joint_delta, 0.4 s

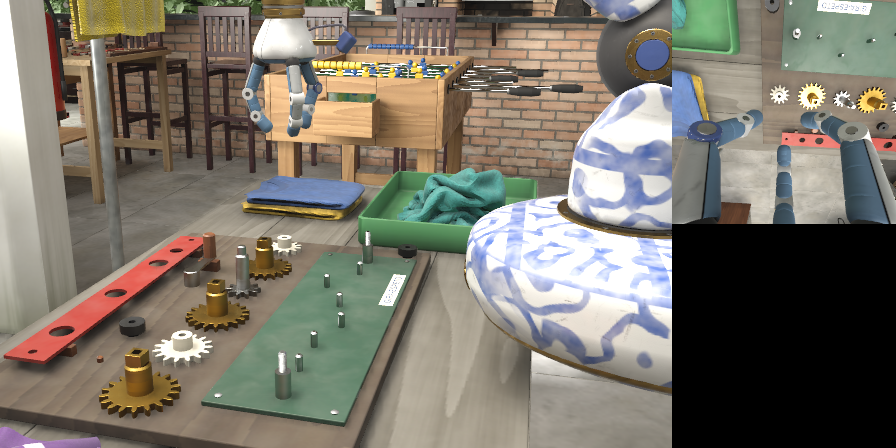R joints 12 34 -17 89 9 59 -96, 522 -207 224, -1 -1 -100, 43 90 -2, 48, tips 0 -36 147, 26 15 147, -26 15 147. Torso joints 569. Base. Camera 170 784 397, 26 -92 -30, -96 -27 0

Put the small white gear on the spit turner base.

R526608522502526390510483t500512498i492495497m508495497
